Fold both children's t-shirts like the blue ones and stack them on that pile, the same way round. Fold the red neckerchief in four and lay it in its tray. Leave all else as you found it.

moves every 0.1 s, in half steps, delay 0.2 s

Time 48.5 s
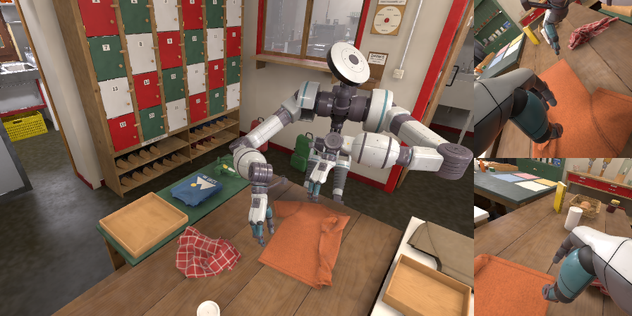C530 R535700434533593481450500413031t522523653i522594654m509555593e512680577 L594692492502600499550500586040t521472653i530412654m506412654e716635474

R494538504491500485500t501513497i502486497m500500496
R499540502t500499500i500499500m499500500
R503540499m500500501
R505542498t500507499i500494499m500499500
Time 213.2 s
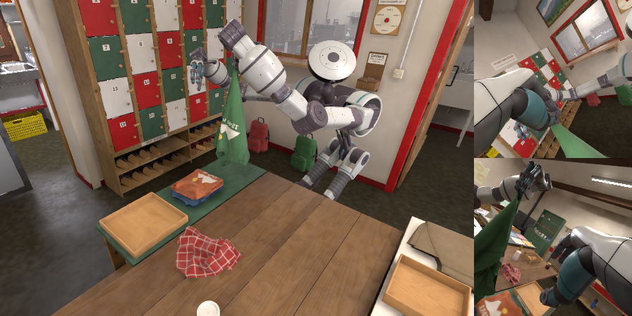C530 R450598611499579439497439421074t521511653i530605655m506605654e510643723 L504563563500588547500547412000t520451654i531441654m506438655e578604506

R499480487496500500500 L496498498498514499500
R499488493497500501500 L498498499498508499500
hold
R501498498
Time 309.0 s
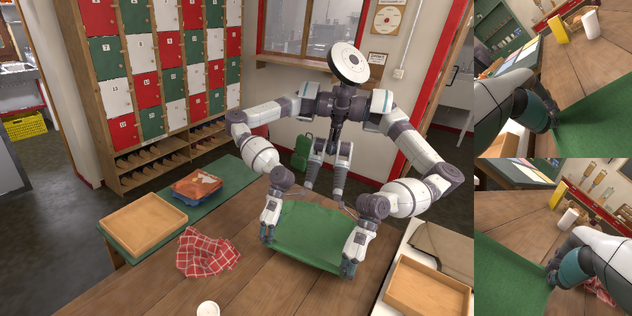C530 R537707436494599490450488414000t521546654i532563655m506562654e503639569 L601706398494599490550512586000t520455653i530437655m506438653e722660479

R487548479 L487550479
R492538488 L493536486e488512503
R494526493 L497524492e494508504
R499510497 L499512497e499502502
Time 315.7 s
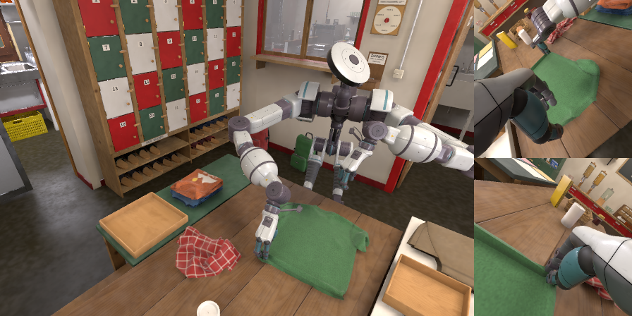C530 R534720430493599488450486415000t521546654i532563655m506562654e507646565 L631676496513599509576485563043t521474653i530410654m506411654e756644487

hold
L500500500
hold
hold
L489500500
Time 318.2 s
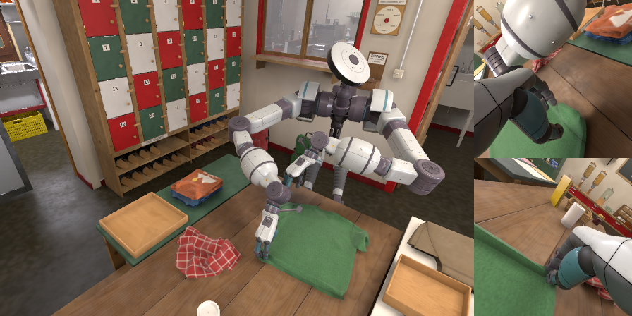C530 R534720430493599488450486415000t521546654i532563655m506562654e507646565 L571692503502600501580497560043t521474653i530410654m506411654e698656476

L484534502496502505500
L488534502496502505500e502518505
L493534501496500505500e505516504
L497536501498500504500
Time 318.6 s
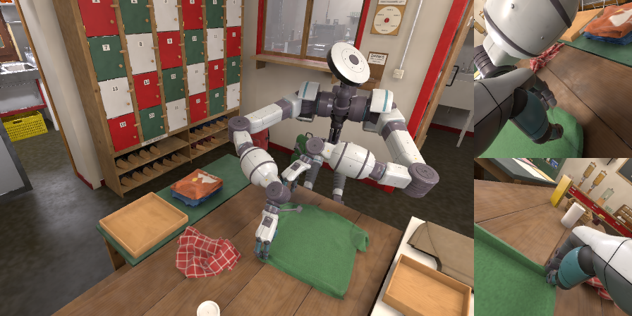C530 R534720429493599488450486415000t521546654i532563655m506562654e507646565 L566699504499600499580502559043t521474653i530410654m506411654e696661478

L499542502
L501540498
L500536500
L500528500
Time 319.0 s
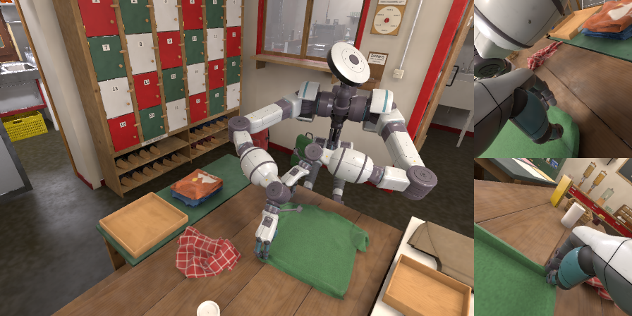C530 R534720429493599488450486415000t521546654i532563655m506562654e507646565 L566707504497600498580503559043t521474653i530410654m506411654e696665479

L500518500
hold
hold
hold
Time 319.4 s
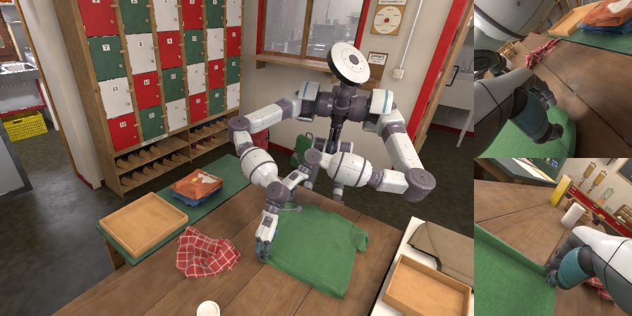C530 R534720429493599488450486415000t521546654i532563655m506562654e507646565 L566712504497600498580504559043t521474653i530410654m506411654e697669480

L500508500
L503524499
L503536497
L502538496
L501530498
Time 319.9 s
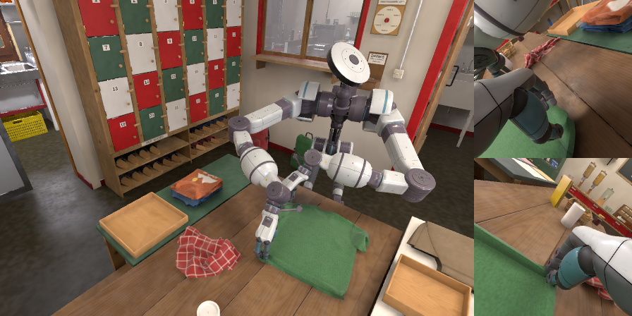C530 R534720430493599488450486415000t521546654i532563655m506562654e507646565 L566714504497600498580503559043t521474653i530410654m506411654e698671481

L502518501
L500508500
L500506500
L500508500
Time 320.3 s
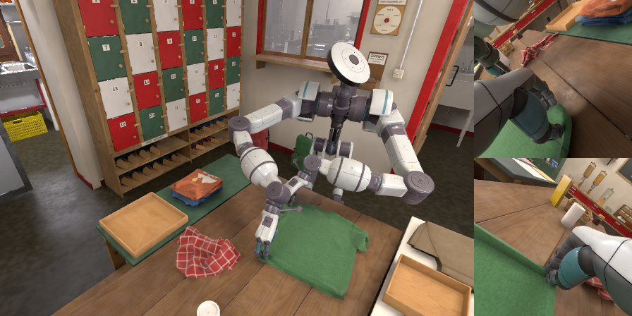C530 R534720429493599488450486415000t521546654i532563655m506562654e507646565 L566720503497600498580503559043t521474653i530410654m506411654e699674482

L500508500
hold
hold
L500506500
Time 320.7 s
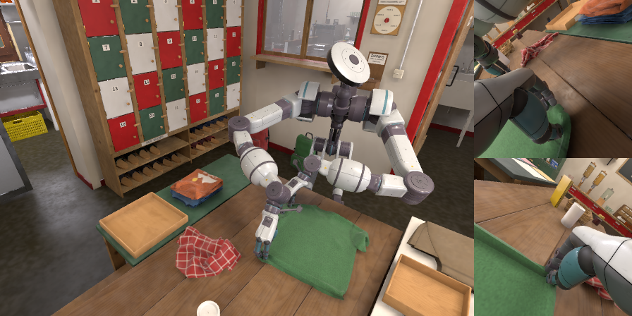C530 R534720430493599488450486415000t521546654i532563655m506562654e507646565 L566721503497600498580504559043t521474653i530410654m506411654e699675483

Li500501501m500499501
hold
L500506500
Li500501500
Lt500499500
Li500500499m500498501
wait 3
Lt500498500i500501500m500500501
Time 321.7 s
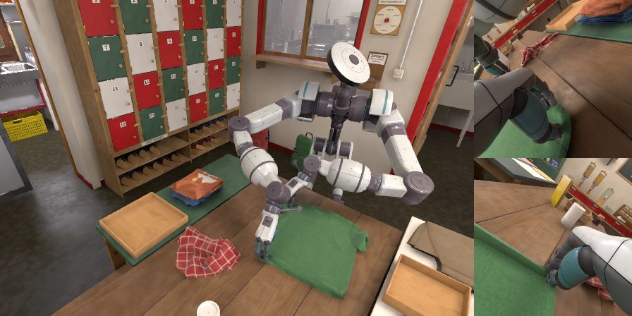C530 R534720430493599488450486415000t521546654i532563655m506562654e507646565 L566722503496600498580504559042t522473653i530411655m506411654e699675483

L500508500t500495500i500504500m500504500
hold
L502506501t500496500i500504500m500504500
Lt500496500i500505500m500504501
L502508501t500496500m500504501
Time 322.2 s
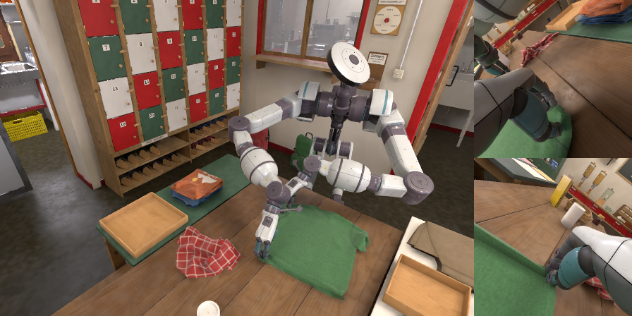C530 R534720430493599488450486415000t521546654i532563655m506562654e507646565 L566722503496600498580504559035t522469653i530414654m506414654e699675483

Lt500496500i500505500m500504501
Lt500496500i500505500m500504500
Lt500496500i500505500m500504500
L502506501t500496500i500505500m500504500
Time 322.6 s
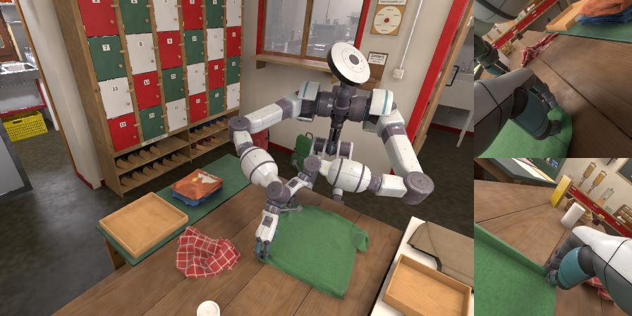C530 R534720430493599488450486415000t521546654i532563655m506562654e507646565 L566722503496600498580504559027t522465653i530418655m506418654e699675483

Lt500496500i500505500m500504501
L499508502t499496500i500506500m500503501
L499508502t499495500i500506500m500504501
Lt500495500i500506500m500504501
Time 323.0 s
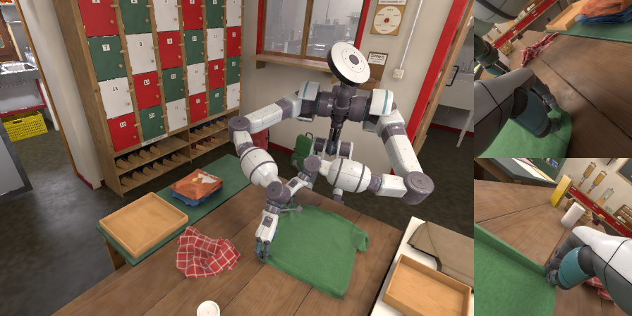C530 R534720430493599488450486415000t521546654i532563655m506562654e507646565 L566722503496600498580504559017t522461653i530424655m506423654e699675483

L502506501t500494500i500507500m500499501
Lt500494499i500507499m500498500
L502508501t500493499i500508499
Lt500493499i500509498
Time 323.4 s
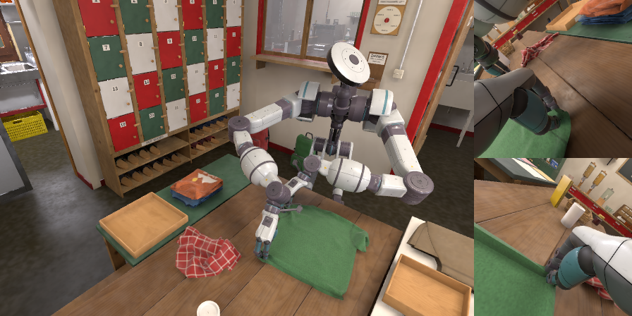C530 R534720430493599488450486415000t521546654i532563655m506562654e507646565 L566721503496600498580504559009t521457654i530430656m506426654e699675483

Lt501497499i499504498
Lt501490497i499508497m500502500
Lt502483494i499512495m500505499
Lt503479493i499515494m500506498
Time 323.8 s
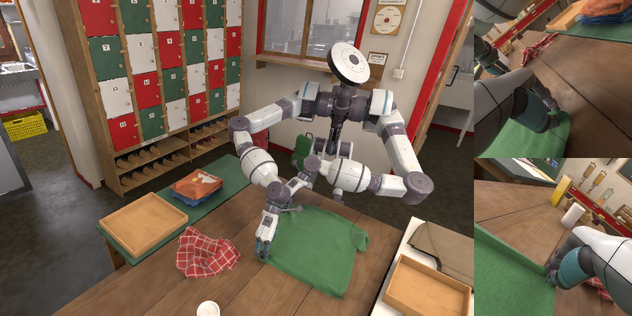C530 R534720430493599488450486415000t521546654i532563655m506562654e507646565 L566722503496600498580504559007t521456654i530432655m506425654e699675483

L502508501
hold
Lm500504499
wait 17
R500498500502500501500 L502504501502500501500
R501496498503498503500 L503500499503498503500
R503490497505498509500 L505490498507496509500
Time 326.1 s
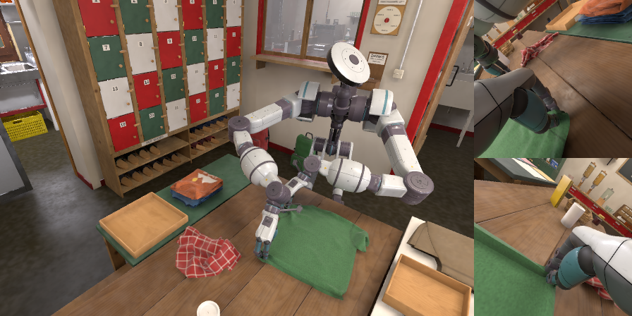C530 R534720430493599488450486415000t521546654i532563655m506562654e507646565 L566722503496600498580504559004t520454653i529432655m506427653e699675483

R506486496506498511500 L508480497510496513500
R509480493508496512500 L512470492511494516500
R512478492511494516500 L516466489512494518500
R515478491511494516500 L520464489514494519500
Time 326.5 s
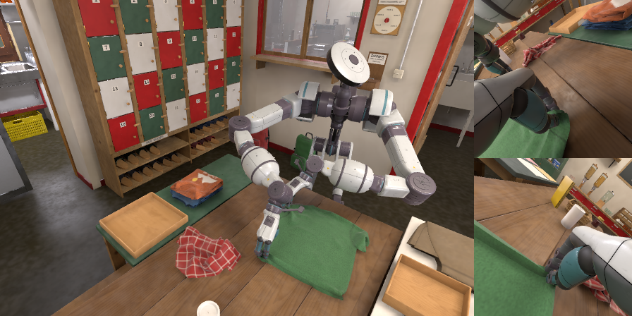C530 R534718429488599491451486414000t521546654i532563655m506562654e508644563 L567719503491600502579506561004t520454653i529432655m506427653e703677483

R518480488511496516500 L526466485514494519500e561502505
R519482486511496516500e527476464 L529468482513494521500e564500508
R523484486513496516500 L532470481513494521500
R523484486511496516500 L535474480514494519500
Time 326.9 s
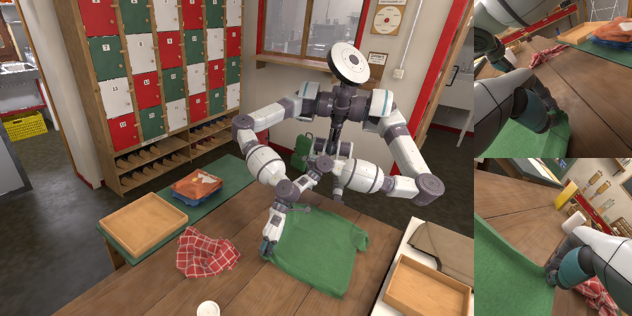C530 R536713428478597497456487411000t521546654i532563655m506562654e512640557 L570712501478597510575511565004t520454653i529432655m506427653e714678484

R526488485511494516500 L535478478514494517500
R524492484511496516500 L538482477515496520500
R528494481513496516500 L540488478515496520500
R529496482513496516500 L541492476514494519500e570502524
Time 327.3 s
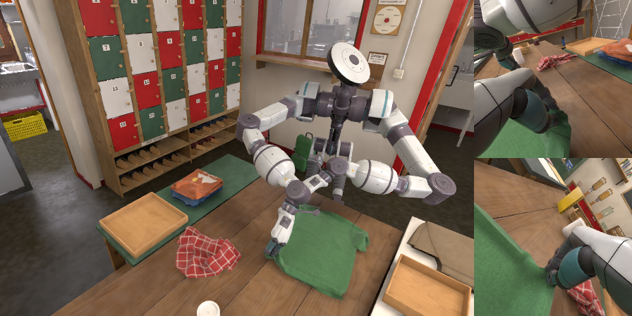C530 R541710425467594504461490409000t521546654i532563655m506562654e519636549 L577706497464592517570515570004t520453653i529432655m506427654e728679487

R529498484513496516500 L539496475514494517500
R526502485511496516500e541490465 L538502477516494518500
R524504484511494516500e544490464 L536506476515494520500
R524508484513494516500 L535510478515496520500
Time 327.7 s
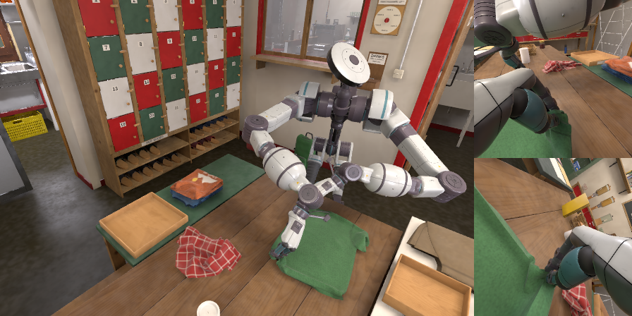C530 R546709422456589511464494407000t521547654i532563655m506562654e527635541 L585703492451584525566516574004t520453653i529432655m506427654e743679492

R523510486511496516500 L532514481516496518500
R520516489512496514500 L529522484516496518500
R517516490513496514500 L526526485514494517500
R516518489513496516500 L523530488516494518500
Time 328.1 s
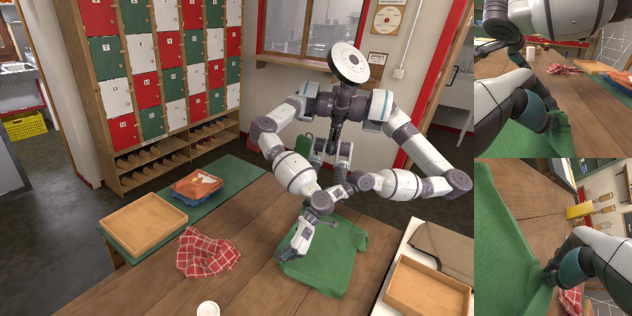C530 R551710419446582517468498405000t521547654i532563655m506562654e536634534 L591705488440573532561516578004t520453653i529432655m506427654e755681499

R515520491511496516500 L517530490516496518500
R509520495512496514500 L512530492514498517500
R506518496510498511500 L509528495512498514500
R503512497506498507500 L504522500509498508500
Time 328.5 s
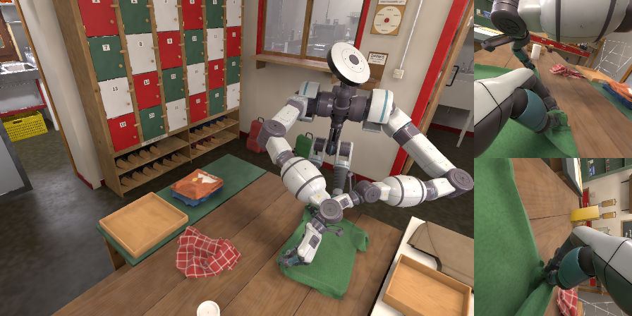C530 R554714417437574522470503405000t521547654i532563655m506562654e545636529 L596710486430561538556514581004t520453653i529432655m506427654e762684505

R501506498502498505500 L502514501507498505500
L500506500503498503500
R500502500
hold
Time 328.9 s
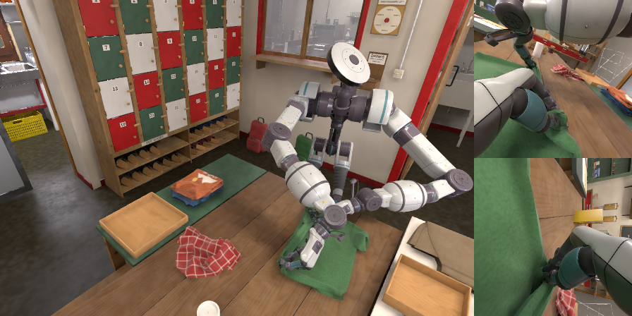C530 R554716417432569525471506404000t521547654i532563655m506562654e550638526 L597714485426553541554513583004t520453653i529432655m506426654e764686507

hold
R500500500502500501500t502522492i497486494m500496497 Lt503483494i500515495
Rt501511496i498497498m500504499 Lt503493497i500505497m500499499
R501502498501500503500t501493499i499513501m500518501 L502502501501500503500t502509500i500489500m500490501
